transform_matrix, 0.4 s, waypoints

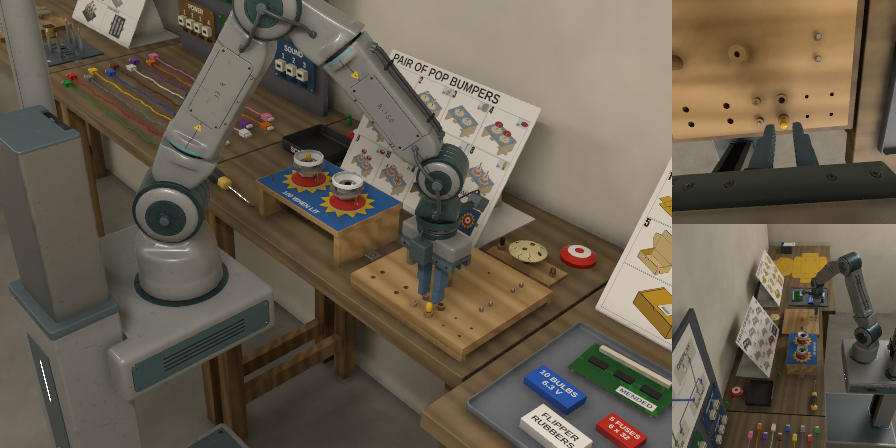R 328 -349 51, 0 0 -100, -1 -100 0, 20. Base. Camera -474 -1009 821, 56 63 -53, 75 -66 1
matrix: 1.000 -0.014 -0.002 0.328 -0.014 -1.000 0.001 -0.349 -0.002 -0.001 -1.000 0.051; gripper: 0.020
base: 0.000 0.000 0.000

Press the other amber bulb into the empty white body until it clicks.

matrix: 1.000 -0.014 -0.002 0.328 -0.014 -1.000 0.000 -0.349 -0.002 0.000 -1.000 0.039
